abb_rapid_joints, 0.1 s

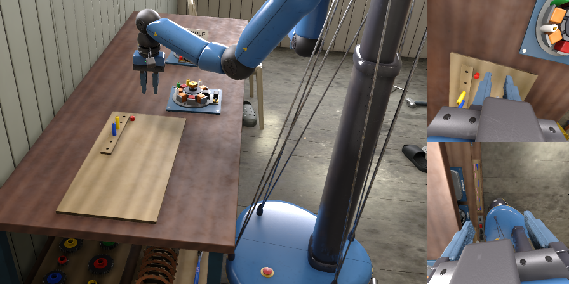R joints 71 -7 121 0 -114 0, 178 -493 108, 0 0 -100, -94 -33 0, 94. L joints -22 25 78 0 -103 -57, 552 29 104, 1 -1 -100, -98 -19 0, 26. Torso joints 718. Base. Camera 111 1288 783, 14 -82 -55, -98 -21 5
T_ROB_R: MoveAbsJ [70.6,-7.5,121.0,0.1,-113.8,0.3], vmax, fine, tool0;
T_ROB_R: g_MoveTo 94.0;
T_ROB_L: MoveAbsJ [-21.5,25.2,78.2,0.1,-102.9,-57.2], vmax, fine, tool0;
T_ROB_L: g_MoveTo 25.6;
Set_torso [718.4];
Set_base [0.0,0.0,0.0];

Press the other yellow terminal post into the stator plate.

T_ROB_R: MoveAbsJ [70.5,-7.5,121.1,0.0,-113.8,0.3], vmax, fine, tool0;
T_ROB_L: MoveAbsJ [-14.6,26.7,74.7,0.0,-100.9,-64.2], vmax, fine, tool0;
Set_base [0.1,0.0,0.0];
